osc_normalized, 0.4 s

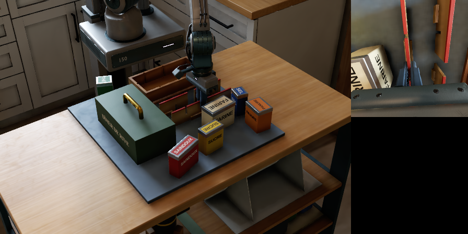R 596 24 57, 0 0 -100, -100 -8 0, 4. Base. Camera 1726 -684 1015, -70 38 -60, 49 87 -3

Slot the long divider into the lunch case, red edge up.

[-0.005, 0.000, 0.111, 0.000, 0.000, 0.000, 1.00, 0.000, 0.000, 0.000]
